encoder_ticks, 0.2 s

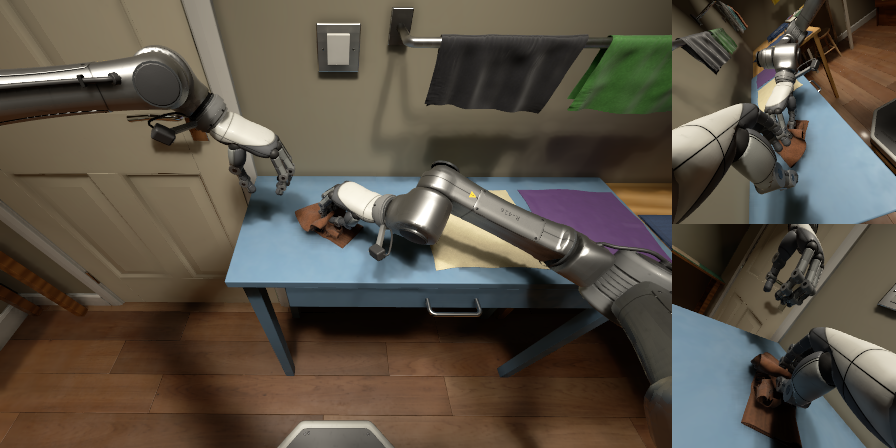R joints 43 44 -45 114 -139 41 -155, 576 9 854, 32 36 -88, 59 65 48, 2, tips 19 48 130, 25 67 135, 6 66 135, -11 64 132. L joints 81 70 -71 119 112 -52 -24, 562 140 963, 0 0 -100, -8 100 0, 38, tips 14 -23 135, 25 -78 135, 7 -78 135, -11 -78 132. Torso joints 633. Base. Head 0 48. Camera 134 0 1330, 67 0 -75, 0 -100 0
2539,2553,1531,3349,463,2520,284,2,19,48,130,25,67,135,6,66,135,-11,64,132,2975,2840,1237,3406,3322,1455,1776,38,14,-23,135,25,-78,135,7,-78,135,-11,-78,132,633,0,0,2048,2047,2594

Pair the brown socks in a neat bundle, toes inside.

2535,2550,1533,3348,457,2513,284,0,21,71,119,22,46,127,6,56,130,-11,61,132,2975,2840,1237,3406,3322,1455,1776,39,14,-23,134,25,-78,135,7,-78,135,-11,-78,132,633,0,0,2048,2047,2593
